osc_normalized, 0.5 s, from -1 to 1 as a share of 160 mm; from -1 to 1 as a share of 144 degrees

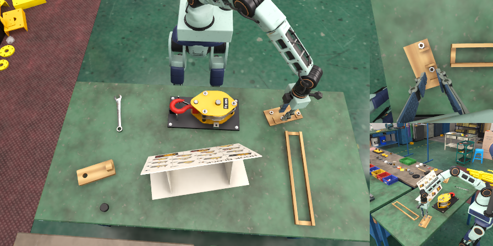R 452 418 60, 0 0 -100, 97 24 0, 31. Base. Camera 1033 16 1096, -44 -5 -90, -7 100 -2

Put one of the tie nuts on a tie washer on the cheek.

[0.018, -0.008, -0.123, 0.000, 0.000, -0.003, 0.56, 0.000, 0.000, 0.000]
